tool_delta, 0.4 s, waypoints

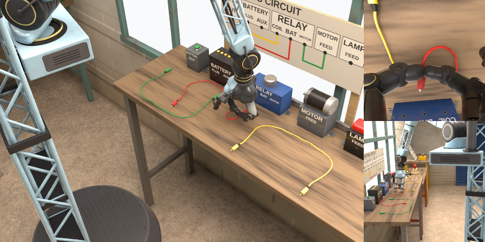R 134 1065 1224, -4 100 8, -63 -8 77, 0, tips 0 -13 158, 30 95 176, 0 8 160, -30 95 176. Base. Camera 1114, -5 66 75, 100 7 0

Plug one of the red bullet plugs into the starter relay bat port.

R448503513499501484500t500515491i500500500m500478485r500501500 B500500501
